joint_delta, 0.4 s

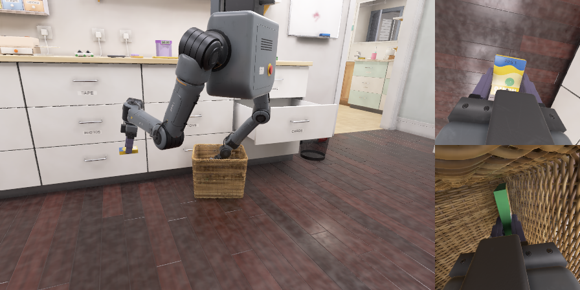R joints -6 29 -11 54 -29 -3 -83, 361 -383 108, 48 26 -84, 74 40 55, 19. L joints 23 -4 -19 82 -36 -103 102, 533 84 408, 14 15 -98, 74 -68 0, 59. Torso joints 14. Base. Camera -392 983 836, 42 -85 -31, -89 -45 2

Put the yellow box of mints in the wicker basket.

R537486479422507536477540 L499500500500500500500491
